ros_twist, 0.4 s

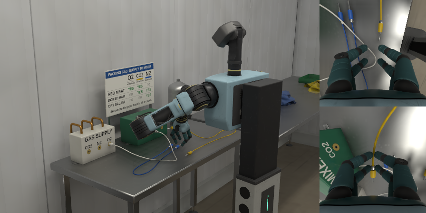R 538 -124 105, 28 7 -96, -96 4 -28, 1, tips 18 -7 129, 19 11 129, -19 12 130, -19 -10 130. L 349 41 101, 22 -23 -95, -96 -21 -17, 22, tips 18 19 131, 19 -19 131, -19 -20 131, -19 20 131. Base. Camera -1052 1505 829, 71 -66 -26, -68 -73 -1

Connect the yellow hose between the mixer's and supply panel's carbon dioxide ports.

right_twist: {linear: {x: 0.000, y: 0.000, z: 0.001}, angular: {x: 0.00, y: 0.00, z: 0.00}}
right_gripper: {position: 0.000}
right_thumb: {thumb_x: 0.000, thumb_y: -0.024, thumb_z: 0.016}
right_index: {index_x: 0.000, index_y: 0.033, index_z: 0.026}
right_middle: {middle_x: 0.000, middle_y: 0.035, middle_z: 0.029}
right_ring: {ring_x: 0.000, ring_y: -0.033, ring_z: 0.026}
left_twist: {linear: {x: -0.024, y: -0.059, z: -0.008}, angular: {x: 0.00, y: 0.00, z: 0.00}}
left_gripper: {position: 0.022}
left_thumb: {thumb_x: 0.000, thumb_y: 0.000, thumb_z: 0.000}
left_index: {index_x: 0.000, index_y: 0.000, index_z: 0.000}
left_middle: {middle_x: 0.000, middle_y: 0.000, middle_z: 0.000}
left_ring: {ring_x: 0.000, ring_y: 0.000, ring_z: 0.000}
cmd_vel: {linear: {x: 0.000, y: 0.000}, angular: {z: 0.000}}
